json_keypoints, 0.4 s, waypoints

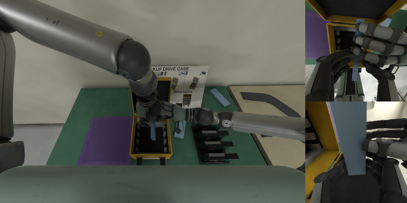R 395 -9 1031, 16 98 -12, -1 12 99, 44, tips 0 -32 145, 23 30 147, 0 30 146, -23 30 147. L 340 1 1060, 0 -10 -100, 0 -100 10, 27, tips 0 23 144, 23 -23 146, 0 -21 146, -23 -23 146. Base. Head 0 55. Camera 127 -2 1505, 57 0 -82, 0 -100 0
{"right": {"points": [375.2, -127.0, 1044.8, 395.1, -13.3, 999.0, 394.4, -5.6, 1062.7], "thumb": [0.0, -32.1, 145.1], "index": [23.0, 29.8, 146.5], "middle": [0.0, 29.7, 146.5], "ring": [-23.0, 29.8, 146.5]}, "left": {"points": [340.0, 12.6, 1178.9, 340.0, -22.6, 1061.8, 339.8, 24.1, 1057.2], "thumb": [0.0, 23.2, 144.4], "index": [23.0, -23.1, 146.0], "middle": [0.0, -21.5, 146.3], "ring": [-23.0, -22.9, 146.0]}, "base": [0.0, 0.0, 0.000], "head": [0.001, 0.960]}

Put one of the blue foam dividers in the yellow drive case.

{"right": {"points": [374.8, -126.9, 1045.0, 394.6, -12.2, 1006.6, 394.0, -6.4, 1055.5], "thumb": [0.0, -28.1, 144.1], "index": [23.0, 28.1, 146.3], "middle": [0.0, 27.3, 146.3], "ring": [-23.0, 26.0, 145.9]}, "left": {"points": [339.9, 12.0, 1172.6, 340.2, -17.1, 1054.9, 340.0, 17.1, 1051.5], "thumb": [0.0, 18.3, 144.4], "index": [23.0, -14.0, 146.4], "middle": [0.0, -15.8, 146.2], "ring": [-23.0, -13.8, 146.4]}, "base": [0.0, -0.1, 0.000]}
